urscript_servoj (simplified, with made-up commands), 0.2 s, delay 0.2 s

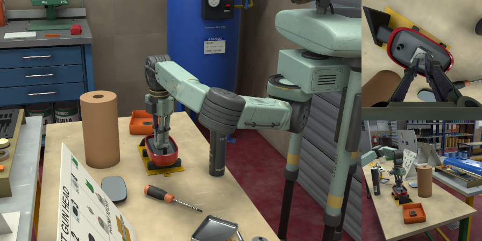R joints -41 106 79 120 70 91 68, 601 -146 95, 0 0 -100, -53 85 0, 15. Torso joints 621. Base. Camera 805 1086 690, -20 -90 -39, -98 21 1
servoj([-0.7234, 1.8584, 1.3753, 2.0871, 1.2237, 1.5963, 1.1923])
rq_move(223)
set_torso([0.621])
set_base([0.000, 0.000, 0.0000])

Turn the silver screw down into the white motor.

servoj([-0.7440, 1.9162, 1.3983, 2.0978, 1.1848, 1.5432, 0.3519])
set_base([0.000, 0.000, -0.0001])
